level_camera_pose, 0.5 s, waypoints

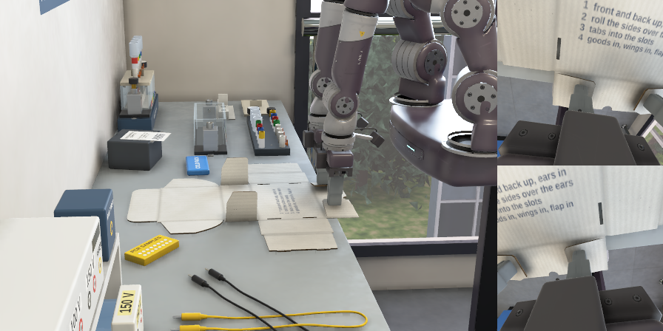R 174 547 1548, 1 100 -8, -7 8 99, 0. L 185 547 1414, -1 100 8, -8 -8 99, 0. Base. Camera 575, 0 32 95, 100 0 0
R544637637501600492493508599000 L546637604499600508492492599000 B500500500

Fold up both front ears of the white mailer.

R543629641501600495493505600000 L546629600499600506492494600000
